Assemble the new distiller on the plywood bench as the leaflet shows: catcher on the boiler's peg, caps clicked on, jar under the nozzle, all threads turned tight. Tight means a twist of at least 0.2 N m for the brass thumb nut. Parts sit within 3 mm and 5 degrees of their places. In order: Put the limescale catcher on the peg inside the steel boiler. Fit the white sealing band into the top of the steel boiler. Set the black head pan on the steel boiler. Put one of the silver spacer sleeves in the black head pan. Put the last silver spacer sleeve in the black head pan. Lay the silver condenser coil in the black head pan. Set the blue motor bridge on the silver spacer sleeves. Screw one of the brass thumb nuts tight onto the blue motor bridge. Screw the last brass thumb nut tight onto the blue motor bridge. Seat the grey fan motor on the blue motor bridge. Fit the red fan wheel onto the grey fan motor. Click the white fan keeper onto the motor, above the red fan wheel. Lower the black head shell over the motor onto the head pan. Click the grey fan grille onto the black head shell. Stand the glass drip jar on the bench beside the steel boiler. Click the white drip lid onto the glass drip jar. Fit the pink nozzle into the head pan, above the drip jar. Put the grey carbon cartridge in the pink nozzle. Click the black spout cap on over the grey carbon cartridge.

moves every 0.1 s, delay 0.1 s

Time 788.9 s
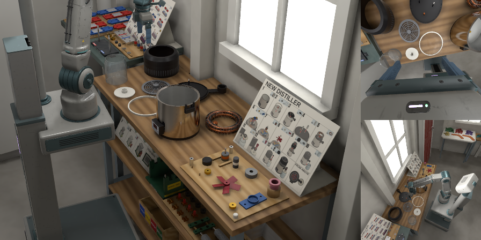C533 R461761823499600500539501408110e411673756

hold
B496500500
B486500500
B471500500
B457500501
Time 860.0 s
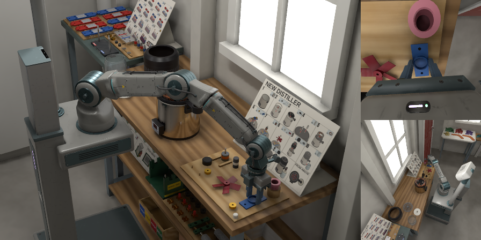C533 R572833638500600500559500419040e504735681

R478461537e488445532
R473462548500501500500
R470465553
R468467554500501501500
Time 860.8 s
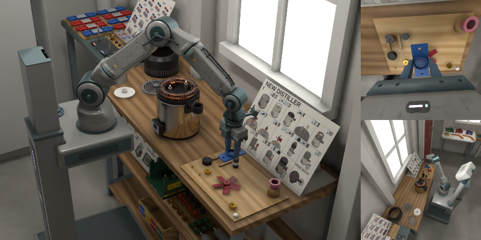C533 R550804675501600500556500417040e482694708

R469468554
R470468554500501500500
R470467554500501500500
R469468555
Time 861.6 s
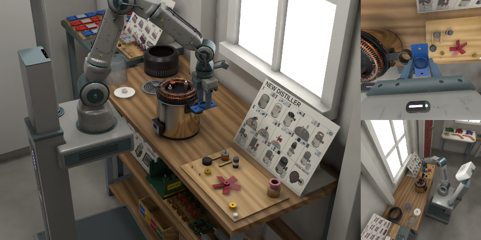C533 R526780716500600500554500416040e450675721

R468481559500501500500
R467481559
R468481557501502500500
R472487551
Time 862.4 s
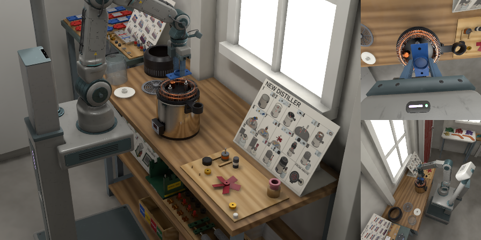C533 R501771758500600500551500414040e432671722

hold
hold
hold
hold
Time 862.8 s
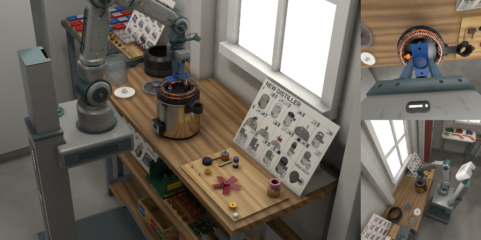C533 R501774758500600500551500414040e433671723

R501505499
R501510500
R501512500
R500510500
R500506500
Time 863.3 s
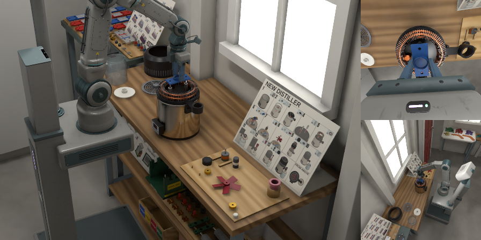C533 R501777758500600500551500414040e434671724

hold
hold
hold
hold
R500502500
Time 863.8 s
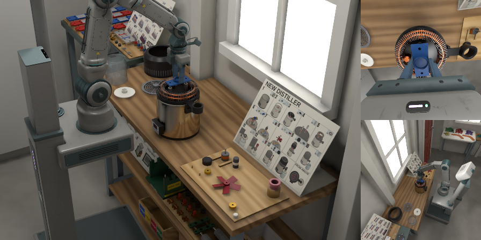C533 R501778758500600500551500414040e435672724

R500505500
R500506500
R500506500
R499506499
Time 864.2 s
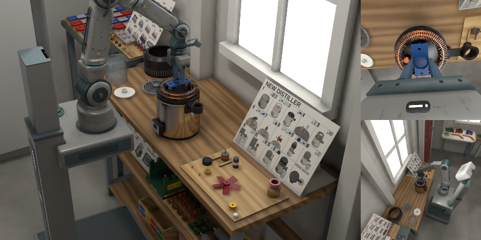C533 R501780758500600500551500414040e436672725

R499506500
R500506500
R500506500
hold
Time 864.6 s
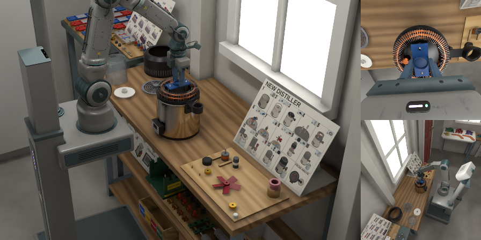C533 R501783758500600500551500414040e437672726

hold
hold
R500500500
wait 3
R500500500500500500510
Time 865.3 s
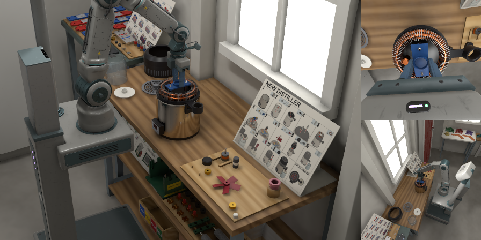C533 R501783758500600500551500414040e437672726

hold
hold
hold
R501487499
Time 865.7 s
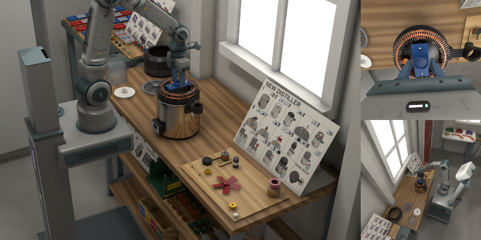C533 R501783758500600500551500414050e437672726

R502475496500501500500
R505474484500504500500
R510483470500508501500
R516497455500512501500
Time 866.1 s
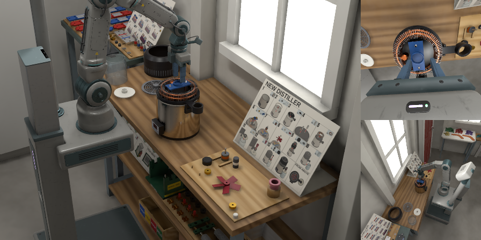C533 R502775754500600500548500412050e434671723

R520507444500515500500
R521513437500517500500
R522513436500517500500
R522513437500517500500
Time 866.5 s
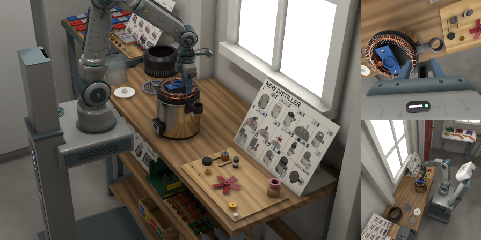C533 R511778731499600500528501404050e436672721

R521515438499517500500
R521524442499516499500
R519535446499514499500
R517544451499513499500
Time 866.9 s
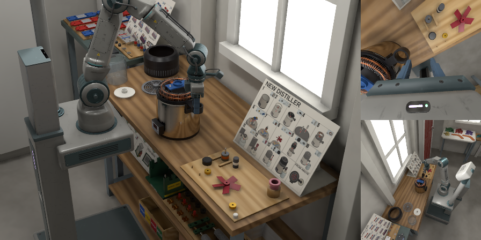C533 R521788704500600500503500400050e453676719

R516548455500512500500
R515551458500511500500
R515552460499511499500
R513553464499510499500
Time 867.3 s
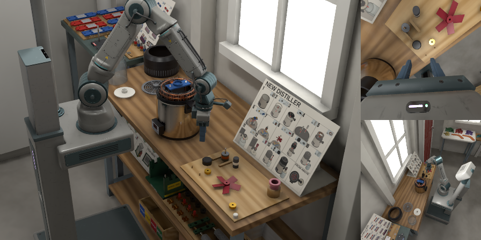C533 R527806688499600501488500401050e468683716

R512551469500509499500
R508543480
R504531491500502500500
R501516499
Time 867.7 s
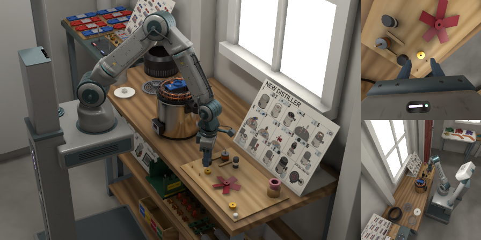C533 R531826677499600501478500402050e486698707

hold
hold
hold
hold
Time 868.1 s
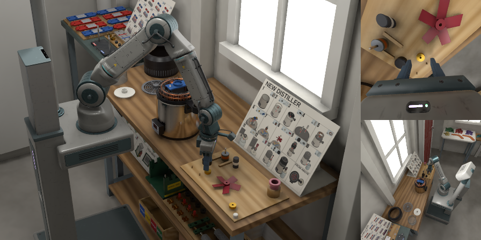C533 R532828677500600500478500402050e487699707

hold
R500508500500504500492
R501515500500508500500
R501519500500507500500
R501516500
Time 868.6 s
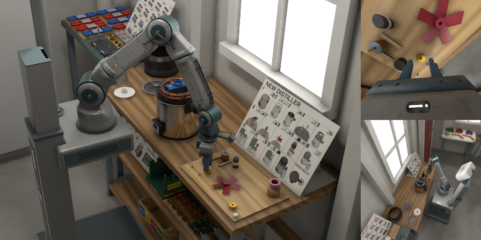C533 R532831677499600500473500404042e489700707

R500510500
hold
hold
R500500501
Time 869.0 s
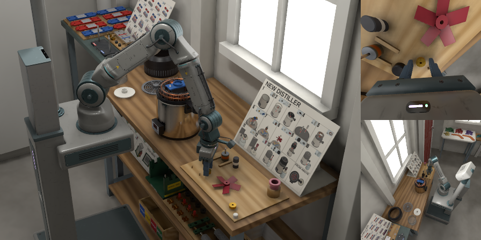C533 R532835677500600500470500405042e491703706

hold
hold
R500500500500500500470
hold
hold
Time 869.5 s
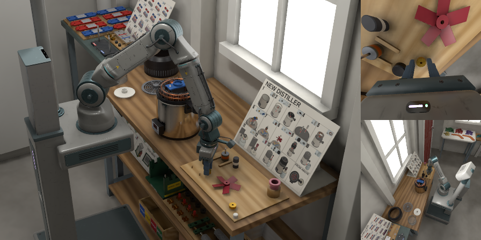C533 R532835677500600500470500405025e491703706

hold
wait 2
R499486502500499500500
R498470505500495500500
R496457514500484499500
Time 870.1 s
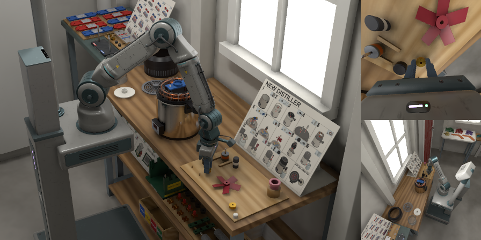C533 R532830678500600500473500404025e488699707

R493454524500473500500
R493454530500466500500
R492457532500464501500
R492459532500464501500
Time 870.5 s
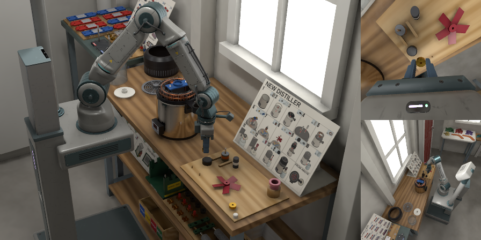C533 R529813688501600500510500401025e477689711

R492460532500464501500
R492459532500464500500
R492459532500464500500
R493460532500464501500
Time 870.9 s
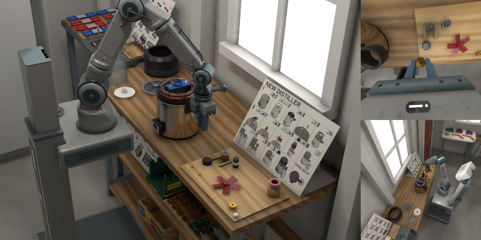C533 R526796700501600500558500419025e462680714

R493463532500464501500
R493469532500464501500
R492473532500464500500
R492479532500464500500
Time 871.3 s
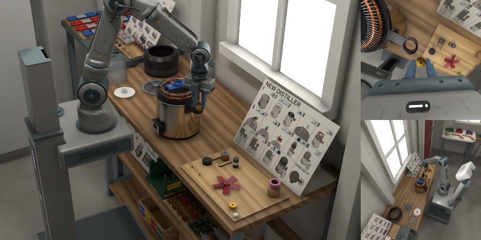C533 R522782714500600500591500458025e450675716

R492483532500464500500
R493486532500464501500
R493487532500464501500
R493489532501464501500
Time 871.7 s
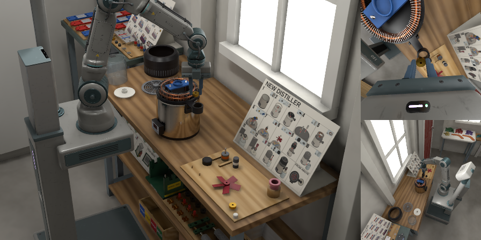C533 R518774729500600499599500515025e442673718

R492491532501464500500
R492491531500463500500
R492491532500463500500
R493491532500464500500
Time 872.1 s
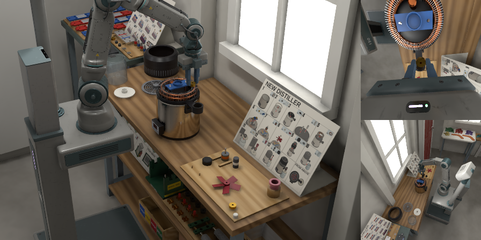C533 R515771740500600500582500557025e439672719

R493491532500464501500
R492489532500464501500
R492490532500464500500
R493494530501466500500
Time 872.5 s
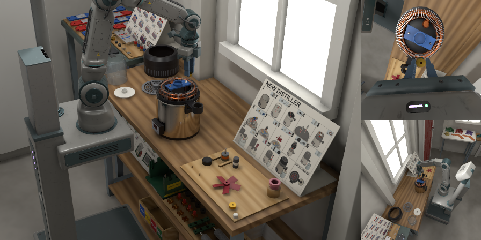C533 R511766755500600499537501593025e438672721

R494501527500470500500
R496511519500479500500
R498518510500488500500
R499513503
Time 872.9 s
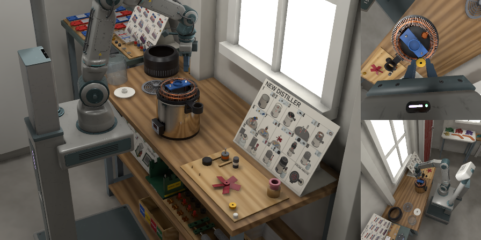C533 R509770763500600500506500600025e440672723

R500505501
hold
R499500500500500500500
R500500499
hold
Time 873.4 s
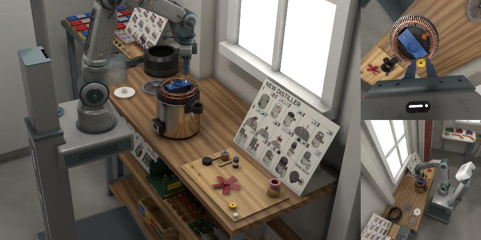C533 R509771763500600500505500600025e441673723

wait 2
R499507500501500500500
R498514499
R499517499
R500514499
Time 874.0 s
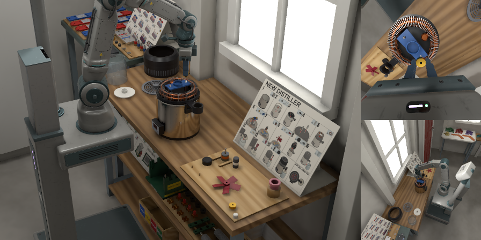C533 R508775763500600501505499600025e442673723

R500509500
hold
hold
hold
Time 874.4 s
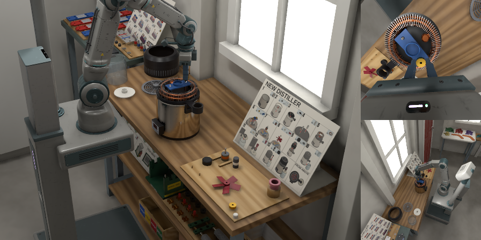C533 R508778763500600501505499600025e444673724

R500501500
R500503500
R500505500
R500506500
R500506500
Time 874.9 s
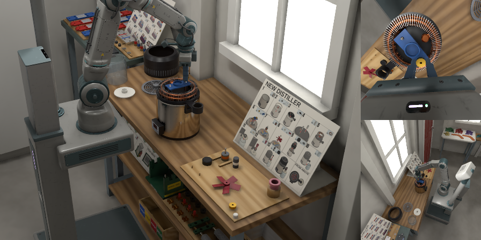C533 R509779763500600501505499600025e444673724

R499504500
R500500500
hold
hold
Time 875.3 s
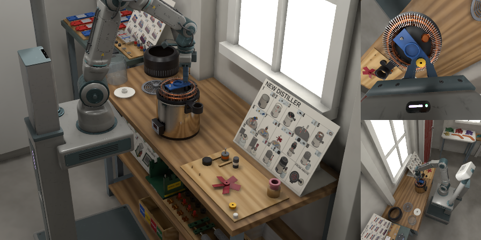C533 R509780763500600501505499600025e445674724

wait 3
R500500500500501500500
R499501500500507500500
R499501500500527500500
R499501500500547500500
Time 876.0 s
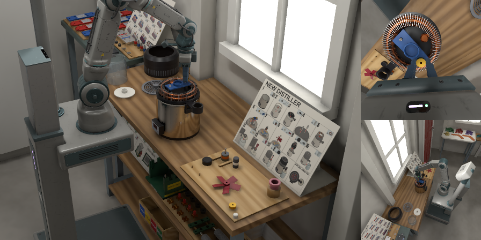C533 R509780763500600501520499598025e444674724

R499502500500559501500
R499502499501561501500
R499501499501562500500
R499501499500562500500
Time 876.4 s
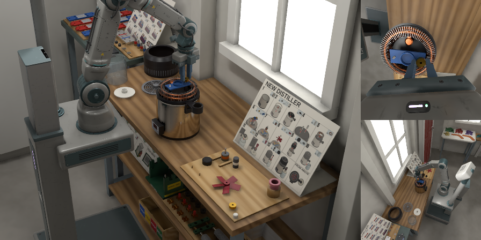C533 R509780763500600501580499560025e444674725

R500501500500562500500
R500501500500561500500
R500501500500561500500
R500501500501561500500
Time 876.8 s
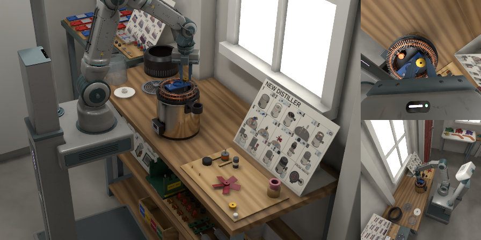C533 R508780763500600500597500477025e443674726

R500501500501562500500
R500501499501562500500
R500501499500561501500
R499501499501561501500
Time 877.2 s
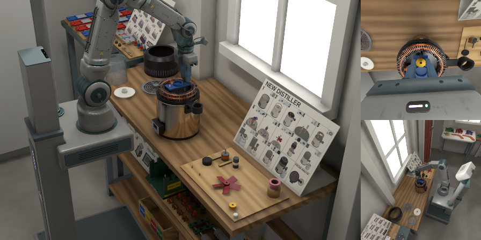C533 R509780763501600501545500411025e442673727

R499501499501561501500
R499501499500562500500
R499501499500562500500
R499501499501561500500
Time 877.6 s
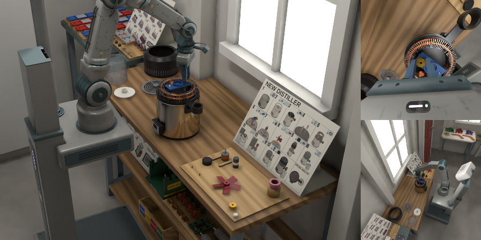C533 R509780763500600501451501413025e442674729

R499501499501561501500
R499501499501561501500
R499501499500561500500
R499501499500562500500
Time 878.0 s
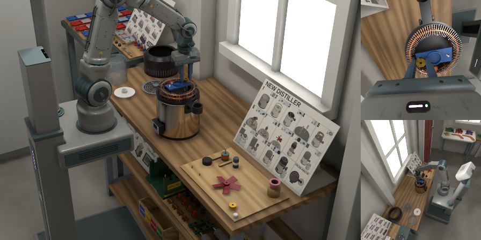C533 R508780763500600501405500470025e441674730

R499501499500562501500
R499501499500557501500
R499501499500537500500
R499501499500515500500
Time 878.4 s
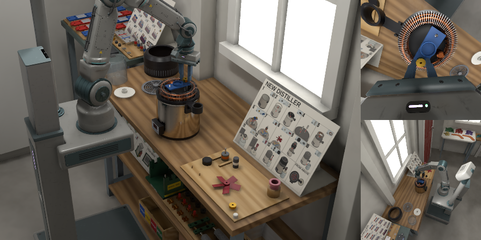C533 R508780763500600501414500552025e440674731

hold
hold
R499500499500498501513
R499499499500493501500
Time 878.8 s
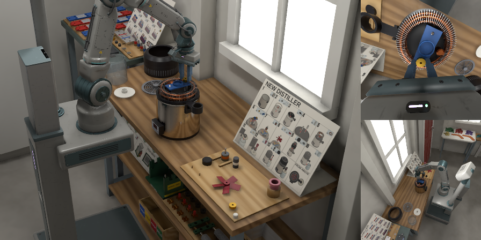C533 R508780762500600501416499554038e440674731

R500498500500473500500
R500498501500452499500
R500498500500441499500
R500498500500439500500
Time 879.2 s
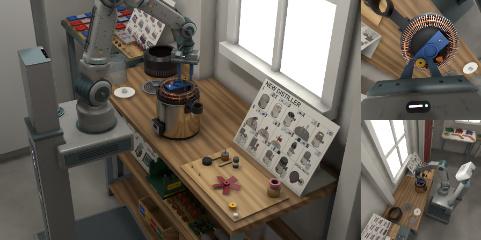C533 R508780763500600501401500511038e440673731

R500498500499439500500
R501499500499439500500
R500500500500439500500
R500500499500439500500
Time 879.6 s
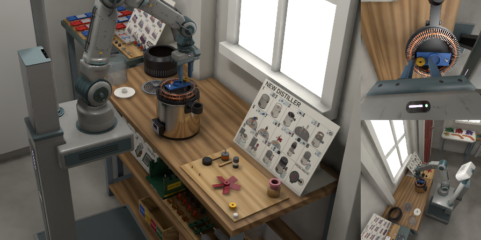C533 R508779763500600501427500432038e441673729

R500500500500438500500
R500500500500438500500
R500500500500439500500
R500500499500439500500
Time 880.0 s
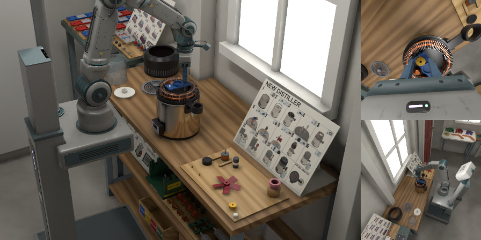C533 R508779763500600501516501401038e442673728

R500500500500439500500
R500500500499439499500
R500500500499439499500
R500500500500439500500
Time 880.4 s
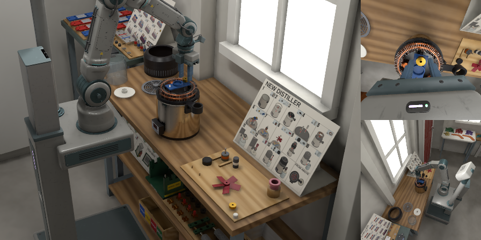C533 R508779762500600501579500439038e442673727

R500500500500439500500
R501500500500439500500
R500500500500438500500
R500500500500438500500
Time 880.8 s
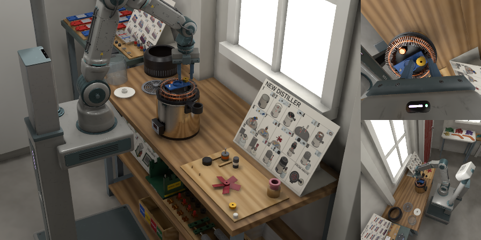C533 R508779763500600501598500521038e443673726

R500501500500439500500
R500502500500439499500
R500502500500439499500
R500502500500443500500
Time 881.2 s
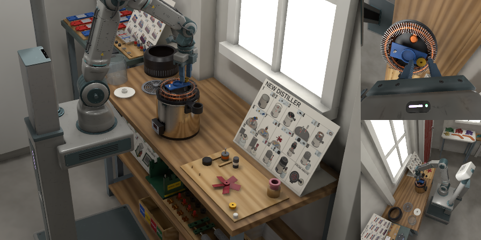C533 R508780763500600501537499593038e444673724

R500501500499463500500
R500501500500485500500
hold
R500500500500500500500
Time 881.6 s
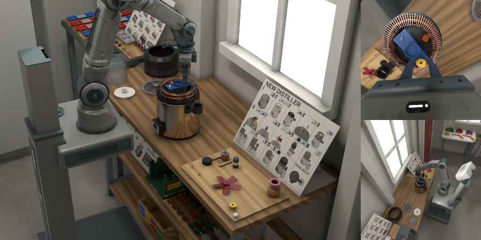C533 R508780763500600501504499600038e444674724

hold
R500500500
hold
hold
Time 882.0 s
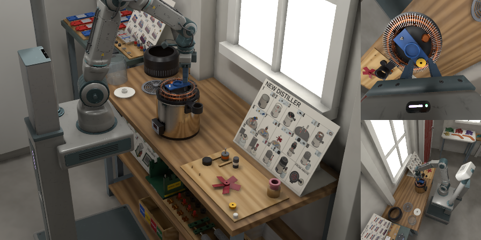C533 R508780763500600501504499600038e445674724

R500500500500502500474
R500501500500507500500
R500501500500527500500
R500502500500547500500
